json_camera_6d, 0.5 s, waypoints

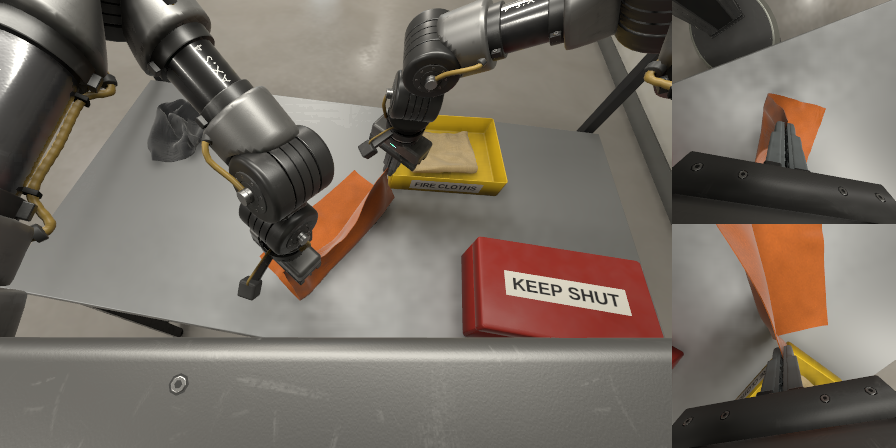R 120 -123 677, -3 38 92, -74 -63 23, 2. L -86 78 565, -8 42 90, -74 -63 24, 2. Base. Head 0 61. Camera 674, 0 -48 -87
{"right": {"position": [0.120, -0.123, 0.677], "rotation": [-0.672, 0.676, -0.302, -0.740, -0.631, 0.232], "gripper": 0.002}, "left": {"position": [-0.086, 0.078, 0.565], "rotation": [-0.671, 0.648, -0.360, -0.738, -0.633, 0.235], "gripper": 0.002}, "base": [0.000, 0.000, 0.000], "head": [0.001, 1.065]}

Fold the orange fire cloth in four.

{"right": {"position": [0.092, -0.141, 0.713], "rotation": [-0.670, 0.711, -0.214, -0.740, -0.618, 0.265], "gripper": 0.000}, "left": {"position": [-0.115, 0.062, 0.600], "rotation": [-0.671, 0.649, -0.359, -0.740, -0.616, 0.269], "gripper": 0.000}, "base": [0.000, 0.000, 0.000], "head": [0.001, 1.065]}
